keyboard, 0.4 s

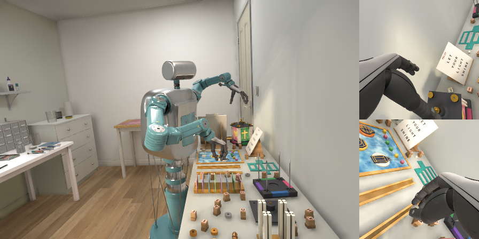R 181 417 1097, -2 100 -1, 96 2 29, 7, tips 15 36 124, 22 58 125, 4 57 125. L 425 173 1570, 0 100 0, -78 0 62, 96, tips 15 12 123, 21 -106 124, 4 -106 125. Base. Camera 507, -1 17 99, 100 8 0

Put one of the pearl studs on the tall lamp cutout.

R> d25 f17 w80 q16 x7
